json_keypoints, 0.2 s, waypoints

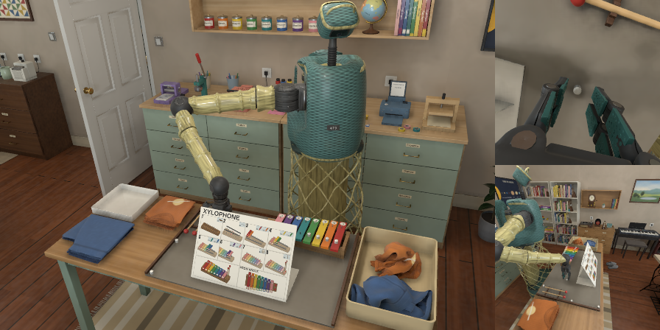R 459 -537 62, 0 -1 -100, -95 32 0, 41. Base. Camera 2045 -275 1266, -87 -7 -48, -6 100 -5
{"arm": {"points": [459.0, -535.7, 182.5, 488.1, -546.7, 62.6, 430.2, -526.9, 62.4]}, "base": [0.0, 0.0, 0.000]}

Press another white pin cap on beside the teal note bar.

{"arm": {"points": [459.2, -535.7, 172.8, 484.7, -545.5, 53.0, 434.4, -528.3, 52.7]}, "base": [0.1, -0.1, 0.000]}
